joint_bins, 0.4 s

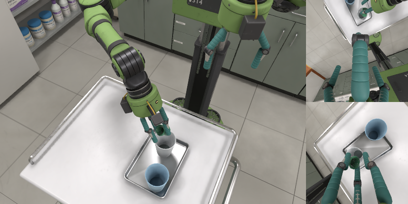R joints 80 19 -80 78 -91 68 -27, 559 41 1051, 11 45 -89, 99 -14 5, 36. L joints 137 30 -112 87 129 -97 51, 455 144 1299, 0 0 -100, 0 -100 0, 102. Torso joints 826. Camera 886 184 1667, -54 -27 -80, -47 88 1

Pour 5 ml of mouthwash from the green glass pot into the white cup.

136 159 116 153 91 118 106 85 128 128 128 128 128 128 128 255 128
